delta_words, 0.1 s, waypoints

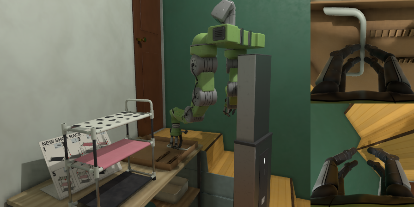R 642 382 1983, 12 87 48, -84 35 -42, 24, tips 19 -20 146, 18 20 147, -18 20 147, -18 -20 146. L 139 551 1620, 0 100 0, -53 0 -85, 6, tips 18 12 146, 18 -10 146, -18 -11 146, -18 12 146. Base. Camera 1373, 0 14 99, 100 3 0

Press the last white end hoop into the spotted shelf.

R right 0 tipaway 0 open 1t500500500i500500500m500500500r500500500 L up 2 tipleft 1 close 6t500484493i500522490m500522489r500477489 B500500500
